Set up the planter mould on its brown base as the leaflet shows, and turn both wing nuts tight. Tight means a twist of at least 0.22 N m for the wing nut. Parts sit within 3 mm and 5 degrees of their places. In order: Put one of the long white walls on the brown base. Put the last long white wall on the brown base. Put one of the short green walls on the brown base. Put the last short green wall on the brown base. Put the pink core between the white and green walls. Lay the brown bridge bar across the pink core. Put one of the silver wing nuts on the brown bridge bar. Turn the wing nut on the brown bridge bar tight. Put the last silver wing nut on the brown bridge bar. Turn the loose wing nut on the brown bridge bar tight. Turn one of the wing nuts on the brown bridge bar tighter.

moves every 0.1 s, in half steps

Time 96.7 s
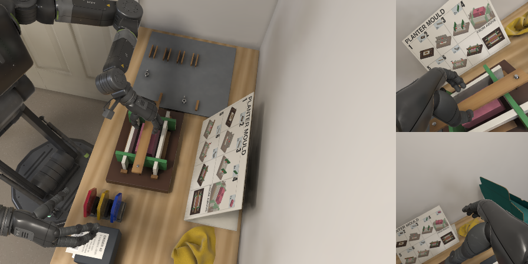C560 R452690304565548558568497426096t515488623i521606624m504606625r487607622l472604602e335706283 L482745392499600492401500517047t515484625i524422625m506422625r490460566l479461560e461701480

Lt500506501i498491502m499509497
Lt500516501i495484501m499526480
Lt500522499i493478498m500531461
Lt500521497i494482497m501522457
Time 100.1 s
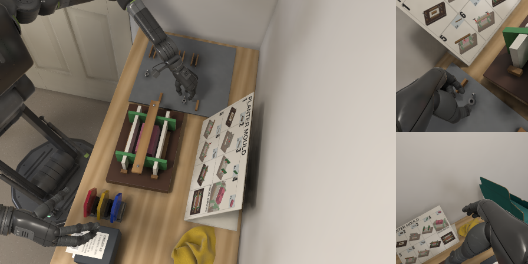C560 R452690304565548558568497426096t515488623i521606624m504606625r487607622l472604602e335706283 L517772448500600500414500552015t515474624i515432625m506456574r490460566l479461560e446693512

L499496499
L500496497
hold
L499496499
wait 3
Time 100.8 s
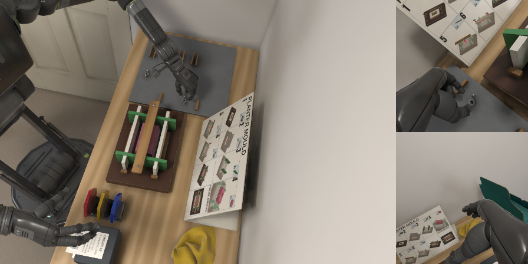C560 R452690304565548558568497426096t515488623i521606624m504606625r487607622l472604602e335706283 L517772447500600500414500552015t515474624i515432625m506456574r490460566l479461560e446693512

L497504500
L497510500
L497520500
L497526500500498500500
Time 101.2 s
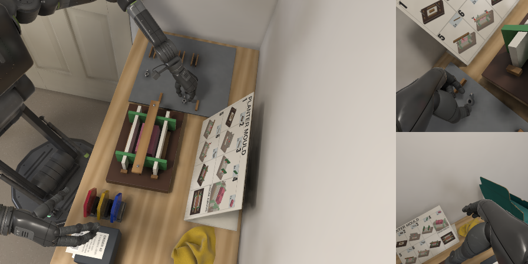C560 R452690304565548558568497426096t515488623i521606624m504606625r487607622l472604602e335706283 L517775447500600500414500552015t515474624i515432625m506456574r490460566l479461560e446694511

L497528500e506506492
L499526501
L500516500
L499510501
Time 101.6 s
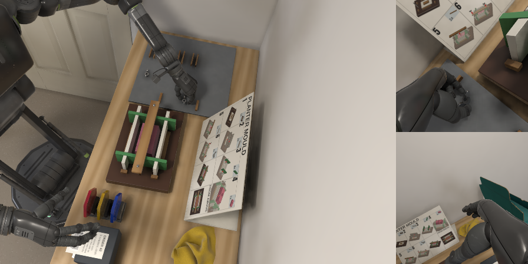C560 R452690304565548558568497426096t515488623i521606624m504606625r487607622l472604602e335706283 L517780447500600500414500551015t515474624i515432625m506456574r490460566l479461560e447696510

L497504500
hold
hold
Lt500497500i500502500
Lt500495500i500504500
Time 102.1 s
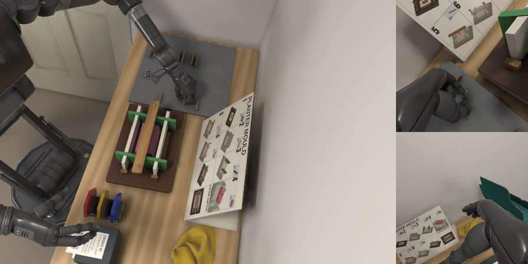C560 R452690304565548558568497426096t515488623i521606624m504606625r487607622l472604602e335706283 L517780447500600500414500551013t515473624i515433625m506456574r490460566l479461560e447696510

Lt500495500i500505500
Lt500495500i500505500
Lt500496500i500505500
Lt500496500i500505500
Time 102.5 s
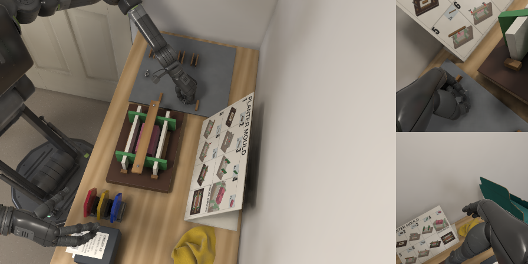C560 R452690304565548558568497426096t515488623i521606624m504606625r487607622l472604602e335706283 L517780447500600500414500551006t515468625i515438626m506456574r490460566l479461560e447696510

Lt500499499i500502499
Lt500495498i501506498m500500499r500500498l500500499
Lt500493498i501507498m500500497r500500497l501500497
hold
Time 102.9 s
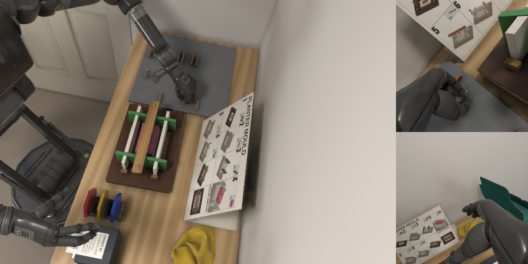C560 R452690304565548558568497426096t515488623i521606624m504606625r487607622l472604602e335706283 L517780447500600500414500551005t515467624i516440625m506456572r490460564l479461558e447696510

L499492499t501493498m500500497r500500497l501499497
L499480499i501506498m500500497r500500497l500500497
L497460494500500497500m500500497r500500497
L495440483499498493500m500500497r500500497l500500498
